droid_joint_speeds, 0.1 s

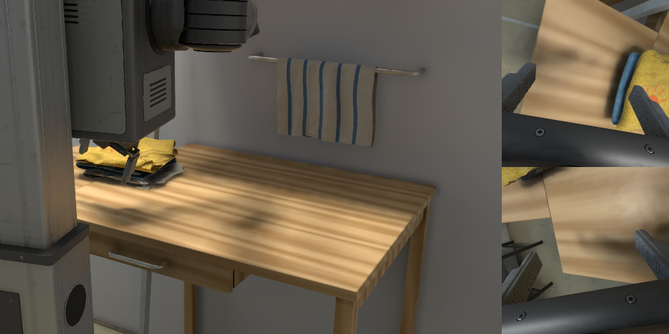R joints 86 -6 -109 124 -68 -42 47, 356 72 101, 30 38 -87, -14 -89 -44, 110. L joints 97 42 -119 73 -47 22 -59, 648 349 136, 19 -33 -92, -15 -94 31, 110. Torso joints 729. Base. Camera -861 -533 524, 93 21 -31, 23 -97 3

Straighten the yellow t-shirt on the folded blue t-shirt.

done
